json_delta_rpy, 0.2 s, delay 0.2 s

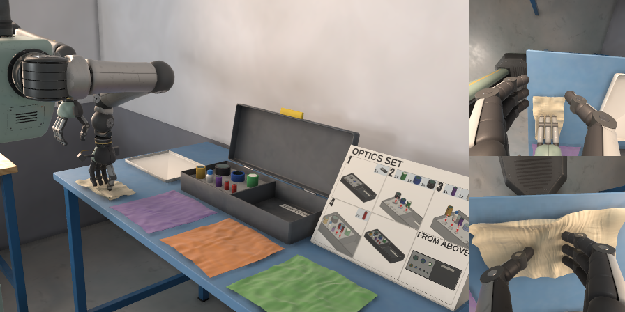R 367 51 18, -1 3 -100, 1 100 3, 45, tips 0 -31 143, 23 32 146, 0 32 146, -23 33 146. L 359 271 141, 0 0 -100, 100 -5 0, 58, tips 0 39 145, 23 -37 146, 0 -37 147, -23 -37 147. Base. Camera -426 -1441 647, 66 69 -30, 73 -69 2

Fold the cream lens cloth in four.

{"right": {"grip": 0.28, "thumb": {"thumb_x": 0.0, "thumb_y": -3.2, "thumb_z": 0.6}}, "left": {"grip": 0.47}}
